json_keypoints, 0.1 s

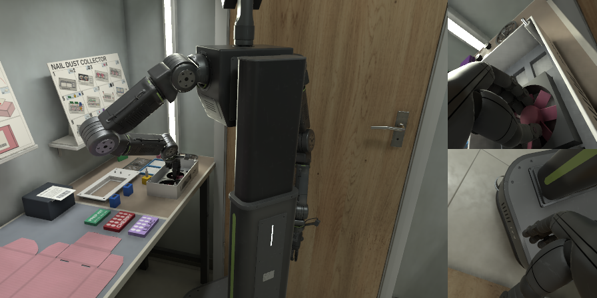R 0 -291 474, 29 -49 -82, -41 71 -57, 81, tips 13 -10 103, 18 89 104, 3 90 105, -11 90 102, -24 88 86. L 317 146 788, 3 1 -100, -85 53 -3, 20, tips 14 -21 105, 20 -54 105, 5 -53 106, -8 -36 48, -18 -35 44. Base. Camera -882 588 1400, 81 -46 -36, -48 -88 2
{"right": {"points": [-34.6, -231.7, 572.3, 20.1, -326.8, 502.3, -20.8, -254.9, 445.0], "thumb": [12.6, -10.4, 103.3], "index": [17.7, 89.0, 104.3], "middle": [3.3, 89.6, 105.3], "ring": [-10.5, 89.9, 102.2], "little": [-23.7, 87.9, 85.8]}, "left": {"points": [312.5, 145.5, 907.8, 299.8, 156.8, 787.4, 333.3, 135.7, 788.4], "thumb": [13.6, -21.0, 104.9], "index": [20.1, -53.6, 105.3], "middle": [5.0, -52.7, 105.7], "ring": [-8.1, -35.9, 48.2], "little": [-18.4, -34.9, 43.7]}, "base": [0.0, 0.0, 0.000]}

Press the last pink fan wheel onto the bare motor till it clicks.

{"right": {"points": [-34.5, -231.5, 572.4, 20.2, -326.6, 502.4, -20.8, -254.7, 445.1], "thumb": [12.5, -10.3, 103.3]}, "left": {"points": [312.4, 145.8, 906.3, 305.9, 153.1, 786.1, 326.6, 140.0, 786.7], "thumb": [14.6, -35.0, 101.9], "index": [19.1, -47.6, 103.9], "middle": [4.9, -47.0, 103.7], "ring": [-9.1, -35.8, 47.2], "little": [-17.6, -34.1, 43.3]}}
